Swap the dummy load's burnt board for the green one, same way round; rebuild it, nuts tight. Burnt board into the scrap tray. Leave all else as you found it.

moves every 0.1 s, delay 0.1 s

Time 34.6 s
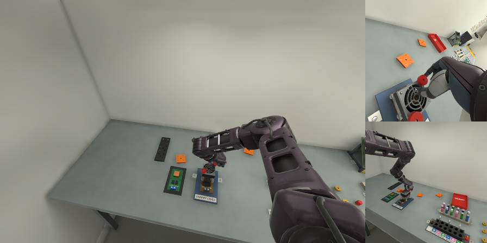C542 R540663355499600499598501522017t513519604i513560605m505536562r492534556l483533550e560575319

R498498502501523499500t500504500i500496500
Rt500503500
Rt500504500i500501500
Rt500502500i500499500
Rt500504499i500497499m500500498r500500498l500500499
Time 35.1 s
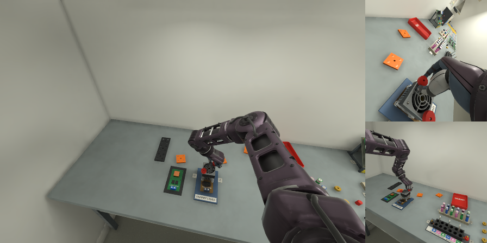C542 R540663356500600499600500491012t513522605i513557605m506536562r492534556l483533550e550574322

R499499499501496500500l500500498
R500499499501477500500t500505499i500495499m500500497r500500497
R501499500500456500500l500500498
R500499499500446500500m500500498r500500498
R500499499500443501500l500501498e539496488
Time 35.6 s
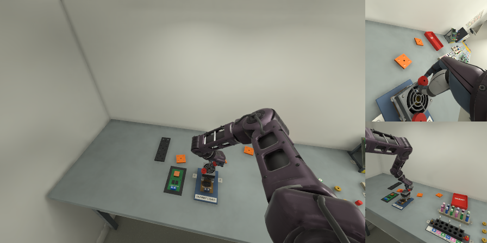C542 R540663356500600500594500534011t512523605i512556605m506536559r492534553l482533548e554571322

R499499499500443501500e550505479
R499499500501444500500i501495499m500501499r499501499e550508474
R499498501501443500500t500505499i501494499r499501499
R498498500501443500500t500506499i501493499m500501498r500501498l500500499e536496477
R498499500501443501500t500506498
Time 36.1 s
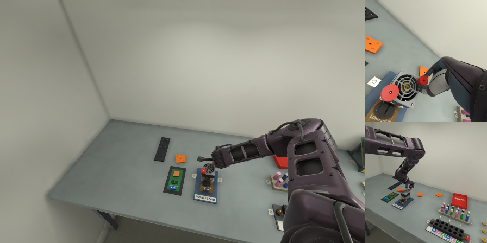C542 R540663357501600499517501598011t512524605i512557605m506537557r491535551l482534546e576571312

R498499500500444501500i502492498m500500498l500500499
R498499500500443500500r500500499
R497499500500443501500i501492498
R497498499500442501500e486498511
R497498499500443501500e485512508
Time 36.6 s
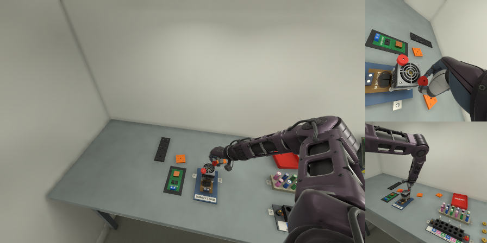C542 R539663357500600501423500564011t512522604i513555605m506537555r492535549l482534545e582567309

R499499497499443499500t501509498i501496499l500500499e480522509
R499499497499444499500t501507499i501497499
R499500497499444500500t500502500i500498500l501500500
R499499497499451500500t499497500i500499500l500500501
R499499498499490500500t499495500i500502500
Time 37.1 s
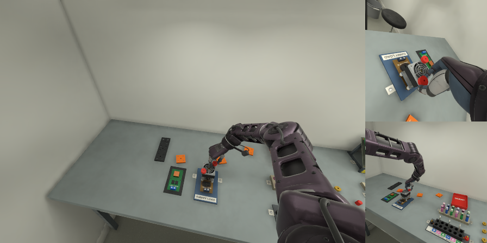C542 R540663357500600500406500466011t513523604i512556605m506537555r492535549l482534544e568577315

R499499498500532500500t499494500i500503500
R501498497500553500500
R501497497500558500500t500498500i500503500m500499503r500500502l501499502
R499498499500559501500m500500505r500500503
R497498499500557501500l501499502
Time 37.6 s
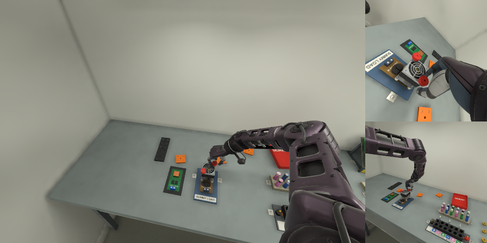C542 R539663357501600500404501530018t512517604i512560605m506537556r492535550l482534546e577572311

R497499499500557501500m500500504r500500503l500499502
R499499500501557500500e503495499
R501499500501557499500m499500502e504511495
R503500497499557499500r500500502l500500501e500519496
R502500498500557499500
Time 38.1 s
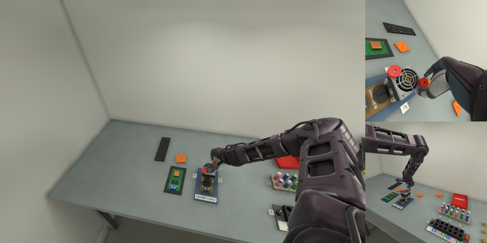C542 R539663357500600500479500598019t512517604i513561605m505537561r492535554l482532548e582568308

R500500499500556499500m500500501l500500501
R498500500500557499500r500499501e469512517
R498500500500558499500
R499499500501557499500e461505519
R499500499500557499500t500505500i500495500e455497521
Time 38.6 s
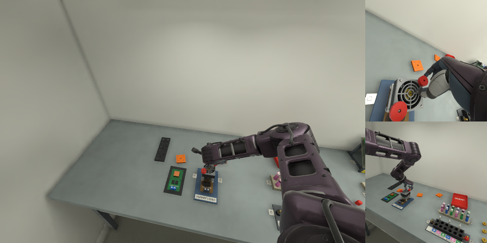C542 R540663356499600499574501567019t512517604i513561605m505536562r492534556l482532550e571576314

R499499501500557499500e452492520
R498498501501553499500t500505500i500495500e456495515
R498497502501534499500t500504500i500495500
R499498502501513500500t500504500i500495500
R500499500t500504500i500499500
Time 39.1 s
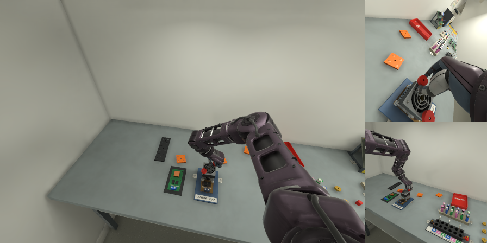C542 R540663356500600500600500492011t512523604i512557606m505537562r492534556l482532550e551574321

Rt501503499i501495498m500500499r500500499
R499499500500496500500t501506498i501493498m500500497r500500498l501501498e499496501
R500499500500477500500t501507498i501491498r500500497e507490501
R500499500500456500500m500500497
R500499500500445500500m500500497r500500498l500500498
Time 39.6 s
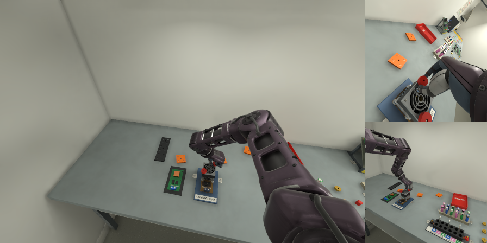C542 R540663356500600500599500514010t512523604i512556606m505537560r492534554l482533548e552573322

R499499499500443500500t502507499r500500498l500500498e541496487
R499500499500443501500m500500497r500500498e551507478
R499499500501443501500t501506499i501492498r500500498l500501498e552508473
R498498501501443501500
R498499500501443500500t500507498i501491498r499501499e535496478
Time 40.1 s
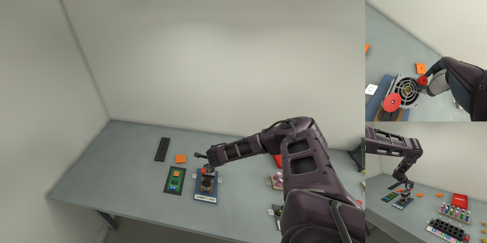C542 R540663356500600499538501593010t513524605i512556606m505537556r492534551l482534545e572572314

R497499500501443500500t500505499i501493499
R497499500501442500500t501504499l500500501
R497499499500443501500m500500501
R497499499500443501500t502505499
R497499499500443501500e485498512
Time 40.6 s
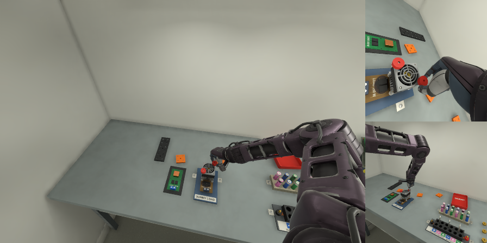C542 R540663357501600501439500579010t512523605i512556606m505537556r491534550l482534545e583568307

R497498499500442500500t502507499i501493498e484512510
R498499497499443499500t501509498
R499500497498444499500t501507499i501496499
R499500497499444500500t500501500i500498500
R499499496499451500500t500497500i500499500
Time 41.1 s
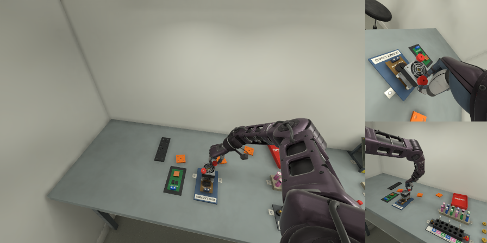C542 R539663357500600501401500486010t513523605i512555606m505537557r491534550l482534546e572573314

R499499497499489500500t500495500i500502500
R500499497499531500500t500494500i500504500
R502498497500553500500t500493499i500507499m500500502r500500502l500500501
R501498498500558500500t500498499i500505499m500501503r500499503
R498498499500559501500m500501503
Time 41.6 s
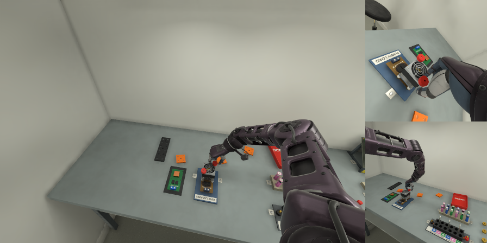C542 R540663357501600500400501508020t513516605i512560606m505537558r491534551l482534546e573573313

R496498499501558501500t500502500m500500504r500499503l500500501
R497498499501558500500l500500501
R500498500501557500500i500499500m500500501l500500501e504496498
R501499500500556500500m500500501r500501501l500500501e505511494
R503501497499556500500l500500501
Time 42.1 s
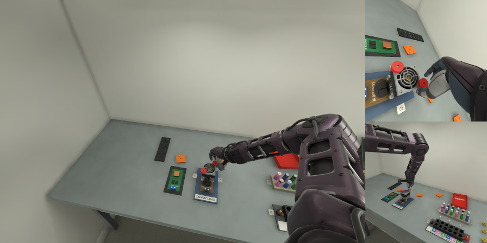C542 R539662357500600500459500591020t513517604i512562605m505537561r491533555l481534547e582566309

R502500498500557499500
R499500500500557499500
R498500500500557499500l501500501
R499500500500556499500e467513516
R499500499500556499500e460506519
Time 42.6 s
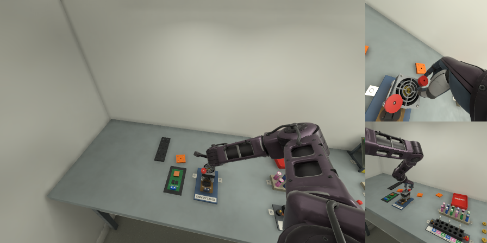C542 R540663356499600499559501581019t513517604i513561605m505537562r491534555l482534549e575575312

R499499500500556499500t500504500i500496500l500499501e455497521
R499499501500558499500e452493520
R498498502501553499500t500504500i500496500e455494516
R498497502501534499500t500504500i500496500
R499497502501513499500i500496500
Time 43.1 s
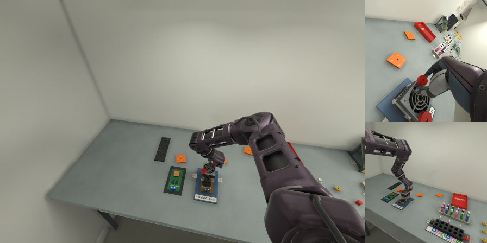C542 R540663356500600500600500496014t513521604i513558605m505537562r491534555l482533550e553574321

R500499500t500504500i500501500
Ri500501500
R499499500500495500500i500496499
R500499500500476500500t500506498i501491498m500500497r500500498l501500498
R501499500501456500500e519484499
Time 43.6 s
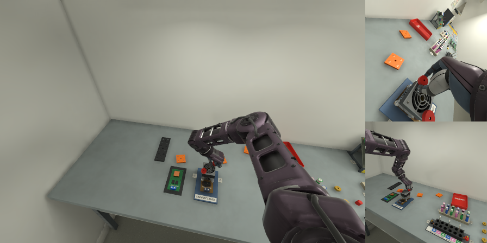C542 R540663356500600500600500498011t513524605i512557605m505537562r491534555l482533550e551574322

R500499498500446500500t500506498r500500497e528486495
R500499498500443500500m500500497l500500498e540497487
R499499499500443501500r500500498e549506479
R499499499500442501500m500500497r500500498l500500498e549506475
R499498500501443500500
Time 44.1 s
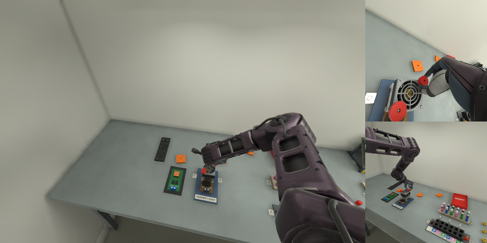C542 R540663356500600499556501583010t513524604i512556605m506537558r492534552l482533547e567571317

R499498500501443500500e536496477
R499499500500444501500m500500498r500501498l500501499
R499499500500443501500
R499499499501443501500
R498498500501444501500
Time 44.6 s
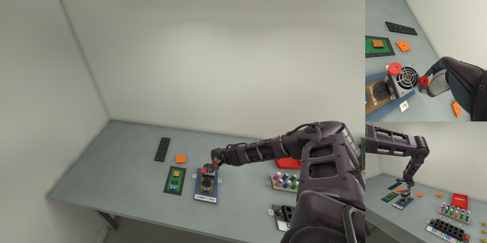C542 R540663357501600500456500590010t513524604i512556605m506537555r492535549l482534545e583569307

R497498500500443501500e485497512
R497498500500443500500e483511511
R499499498499444499500i501495499r500501499l500500499
R500499498499444499500t500505499i501497499
R499500498499444500500t500501500i500498500r499500500l501500500
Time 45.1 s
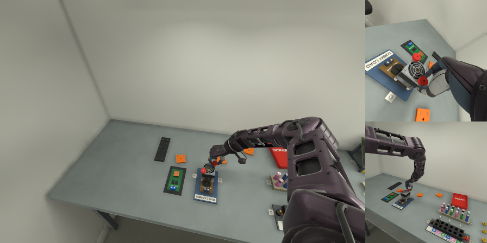C542 R540663357500600501400500506010t513524604i513555605m506537555r492535549l482534545e576570312

R498499498499451500500t500498500i500500499r500499501l500500501
R499499498499490500500t499495500i500502500
R499499498500532500500t499495500i500503500
R501498497500554500500
R501498497500559500500i500503500m500500503r500500502l500500501
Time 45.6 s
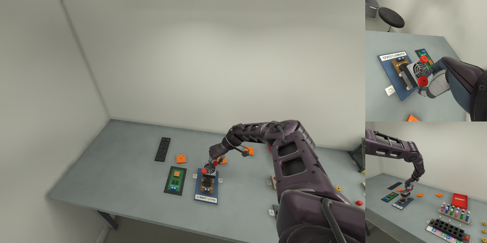C542 R540663357501600500401501488016t513519604i513558605m506537555r492534550l481534545e569576315

R498498499500561501500m500500505r500500503
R497498499501561501500l500500501
R498498499501560501500i500501500m500500504l500500501
R499499499500560501500r500500502l500500501e505500496
R500500499500560500500m500500502r500499502e502513496
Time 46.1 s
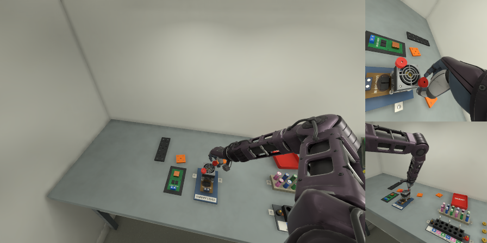C542 R539662357499600501445499583018t513518604i513561605m506537560r492534552l481534546e582566309

R502500498499559499500m500500502r500499502l500500501
R501500498499559499500r500500502l501499503
R499500499500560499500e471514516
R498500500500560499500l501499502e465513518
R499500500500560499500e462510518
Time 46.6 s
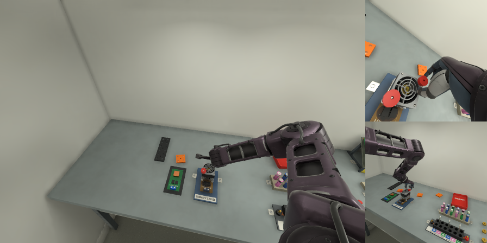C542 R540663356499600500549501587019t513518604i513561605m506537562r492534555l482533550e576573312

R499500499500560499500e456503520
R498499499500560499500t500504500i500496500e450494521
R499499500500559499500t500505500e451494517
R498498502501557499500e458499510
R498497502501538500500t500504500i500496500
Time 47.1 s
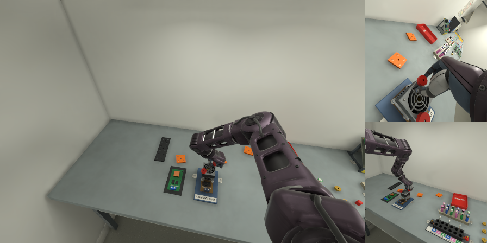C542 R540663356500600499600500496014t513521604i513558605m506537562r492534556l482533550e554574321

R498498501500515500500t500499500i500496500
R500499499t500501500i500499500
Rt500504499i500497499m500500499r500500498l500500499
Rm500500497l500500498
Rt500505499i500496499r500500497
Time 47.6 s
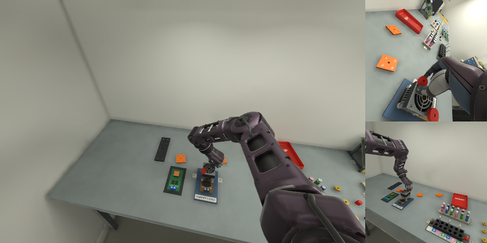C542 R540663356500600499596500473012t513522604i513556605m506537562r492534555l482533549e547575322

Ri501496499m500500497l500500498
Rm500500498r500500498
R500499499501491500500r500501498
R500499499501472500500m500500499l500501499
R500499499500458500500
R500499499500452500500
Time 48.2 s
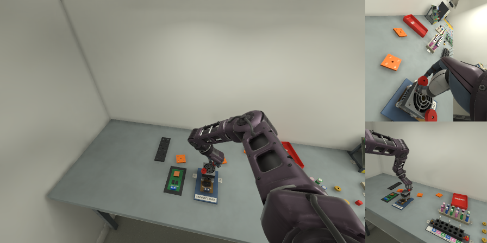C542 R540663356500600500600500491011t512523604i513556605m506537558r492535551l482533547e549573322

R500500499500451500500e528493494
R500500499500451500500t501505499i501495499m500500499e537501488
R499499499500452500500r500500499l501500499e543507482
R499499500501452501500i501494499e544505479
R500499500501452501500t501505499i501493499m500500499e541504477
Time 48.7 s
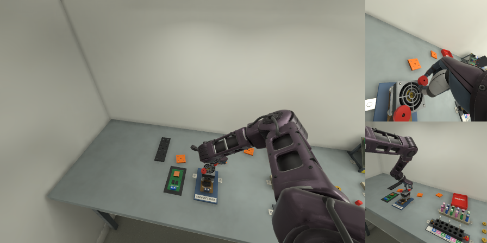C542 R540663356501600499569500572011t512523604i513556605m506537557r492535551l482534546e566571318

R499498500501451500500m500500498r500500499l500500499
R499499500501451500500
R499500499500451500500t501506499e523496484
R499499499500452500500
R499499499500451501500
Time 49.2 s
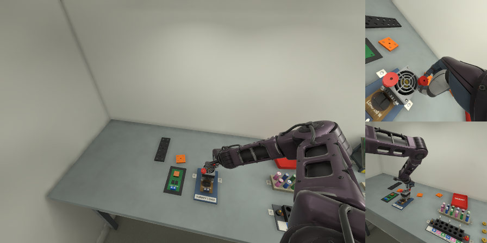C542 R540663357501600500487500599011t512523604i513556605m506537555r492535550l482534545e582570308

R498499500500451501500
R498499500500451501500
R497499500500452500500e485500511
R497499499500451500500e487514507
R499500498499452500500t503507498i500496498r500501499
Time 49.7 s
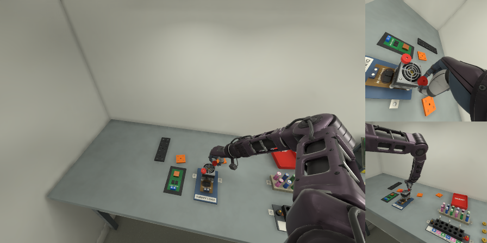C542 R540663357500600501414499551011t512522605i513555605m506537555r492535550l482534545e580567310

R500500498499452500500
R498499498499452500500
R498499497499452500500
R498498497500461500500
R499497497500480500500t500505499i501494499
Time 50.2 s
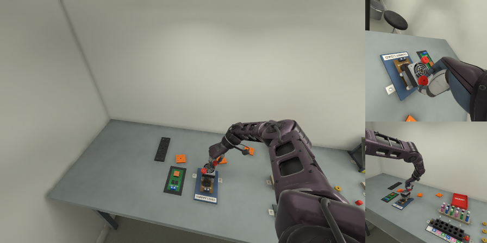C542 R540662357500600500407500464010t514523604i513556605m506537555r492536549l482534545e564577316

R499497497
R500496497t500505499i501495499
R500496498500500499500t501504500i500497500m500500501r500499501
Rl500500501
R499499499500500500500
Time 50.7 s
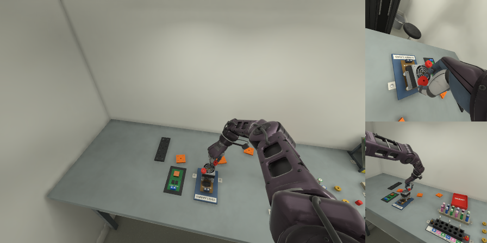C542 R540661357500600500414500448011t513523604i513556605m506537555r492536549l482534545e559579318

Rt501504499m499500501r500500501
hold
hold
R499499498
R499499498500502500500
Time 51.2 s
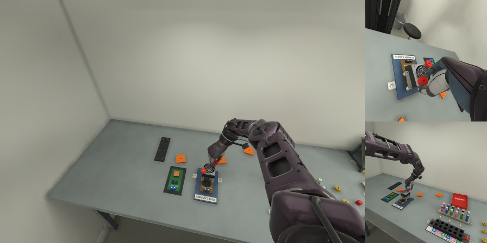C542 R540661357500600500415500448011t513523604i512556605m505537556r492535550l482534546e559579318

R500499498500518500500
R500499499500538500500
R500498498500548500500
R500498498501551500500
R499498498501551500500t500506499i501494499
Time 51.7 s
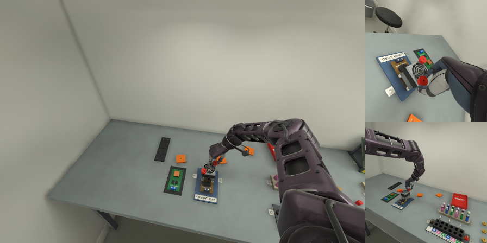C542 R540662357501600499400501491011t513523604i512556605m505537556r492535550l482534546e572573314

R499498499500551500500
R499498499500550501500t500507498i501492498r500500499
R499498499501550501500t501508499i501491498m500501499l500500499
R499498499501551500500t501508498e502496499
R499498499500549500500m500501498r499501499e505507495
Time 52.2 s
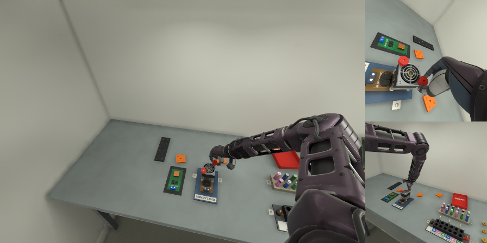C542 R540661357500600500433500574010t512523604i513555605m505537556r492535550l482534545e582564309

R500493498499531499500t502509498i501493498l500501499e507509493
R501487497500512499500e511500491
R501486490t502507498i501494498r500500499e514498488
R502490480t501505499i501496499m500500501r500499500l501500500e517501484
R505496467m500499502r500499501l501499501e519501481
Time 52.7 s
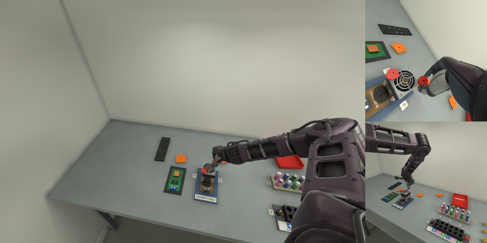C542 R540657355500600500474500597011t513523605i513555605m505538554r491536549l481535544e587566305

R506502457t500505499i500495499
R507511454
R506519456
R505525459
R505529461
